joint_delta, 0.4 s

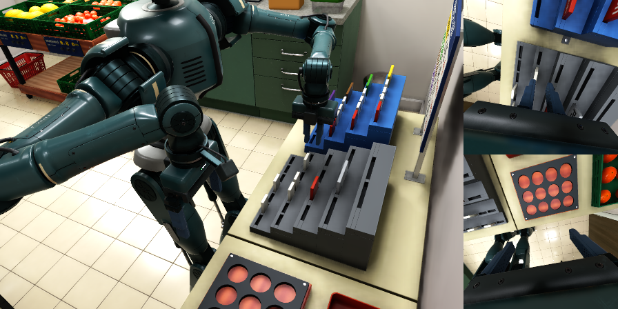R joints 137 89 -123 132 -80 100 -136, 299 -348 283, 0 0 -100, 0 -100 0, 110. L joints 72 33 -83 113 -105 93 -11, 385 89 151, 0 0 -100, 100 0 0, 22. Torso joints 474. Base. Camera 589 -691 756, -41 66 -63, 89 45 -10

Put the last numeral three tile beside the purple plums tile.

L477345466412455489570500
